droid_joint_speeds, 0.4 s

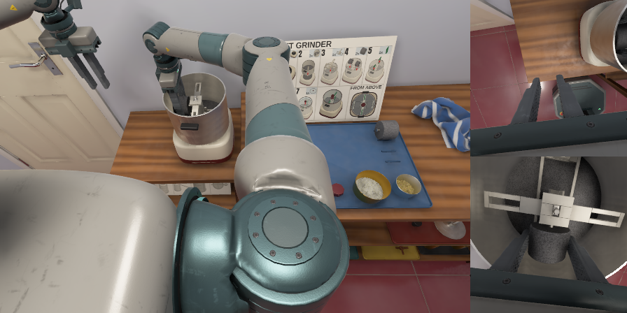R joints 78 6 -89 69 -101 86 -28, 675 36 129, -1 0 -100, -100 -2 1, 69. L joints 92 43 -87 100 -88 94 -124, 623 250 285, 0 0 -100, 0 -100 0, 30. Torso joints 793. Base. Camera 26 -210 767, 55 6 -83, 1 -100 -6

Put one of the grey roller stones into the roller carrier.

[-0.07, -0.02, -0.04, -0.06, -0.04, -0.07, -0.03, 0.54, 0.00, 0.00, 0.00, 0.00, 0.00, 0.00, 0.00, 0.76, 0.000, 0.000, 0.000, 0.000]
